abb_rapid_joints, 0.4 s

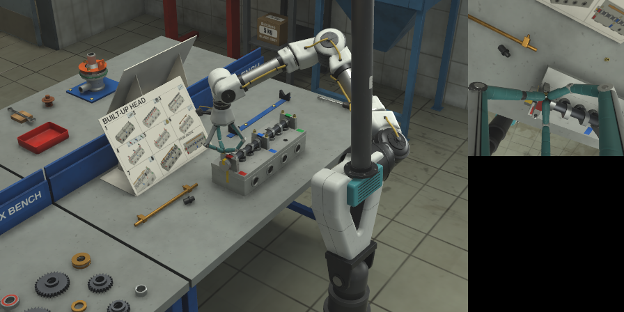R joints 129 24 -127 98 120 -68 148, 623 -111 121, 0 0 -100, -2 -100 0, 6, tips 0 -8 165, 9 5 167, -9 5 167. Torso joints 282. Base. Camera -750 1268 1388, 58 -61 -54, -73 -69 -2
MoveAbsJ [129.3,24.4,-127.1,97.7,119.7,-67.7,148.5], vmax, fine, tool0;
g_MoveTo 6.4;
Set_thumb [0.0,-8.0,165.2];
Set_index [8.7,5.1,166.9];
Set_middle [-9.5,5.1,166.6];
Set_torso [282.0];
Set_base [0.0,0.0,0.0];

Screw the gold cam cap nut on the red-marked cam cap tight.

MoveAbsJ [124.0,28.2,-119.2,98.6,113.3,-73.3,89.6], vmax, fine, tool0;
g_MoveTo 14.2;
Set_thumb [0.0,-13.2,165.5];
Set_index [11.6,7.2,167.0];
Set_middle [-11.9,6.8,166.5];
Set_base [0.0,0.1,0.0];
